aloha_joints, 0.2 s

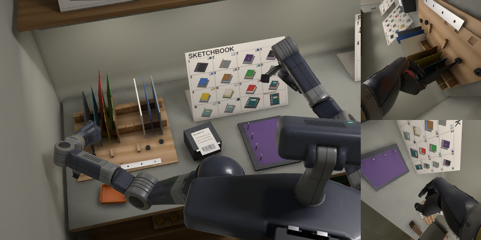R joints -23 90 -44 25 22 -99 -15, 621 19 290, -10 -65 -75, 73 47 -50, 9, tips 15 30 124, 15 64 126, 6 44 74, -10 40 66, -21 39 60. L joints 79 59 -4 32 64 -81 -160, 388 772 142, 65 57 -51, -60 79 13, 12, tips 15 -34 124, 24 -60 125, 6 -60 125, -10 -40 66, -21 -39 59. Torso joints 602. Base. Camera -494 141 1422, 61 18 -77, 23 -97 -4
[1.387, 1.032, -0.073, 0.557, 1.124, -1.405, -2.800, 0.12, 0.015, -0.034, 0.124, 0.024, -0.060, 0.125, 0.006, -0.060, 0.125, -0.010, -0.040, 0.066, -0.021, -0.039, 0.059, -0.397, 1.567, -0.765, 0.437, 0.382, -1.729, -0.256, 0.10, 0.015, 0.030, 0.124, 0.015, 0.064, 0.126, 0.006, 0.044, 0.074, -0.010, 0.040, 0.066, -0.021, 0.039, 0.060, 0.602, 0.000, 0.000, 0.000]

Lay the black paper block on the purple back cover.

[1.382, 1.023, -0.048, 0.538, 1.154, -1.386, -2.855, 0.12, 0.015, -0.034, 0.124, 0.024, -0.060, 0.125, 0.006, -0.060, 0.125, -0.010, -0.040, 0.066, -0.021, -0.039, 0.059, -0.397, 1.566, -0.765, 0.438, 0.382, -1.729, -0.255, 0.09, 0.015, 0.030, 0.124, 0.016, 0.064, 0.126, 0.006, 0.044, 0.074, -0.010, 0.040, 0.066, -0.021, 0.039, 0.060, 0.602, 0.000, 0.000, 0.000]
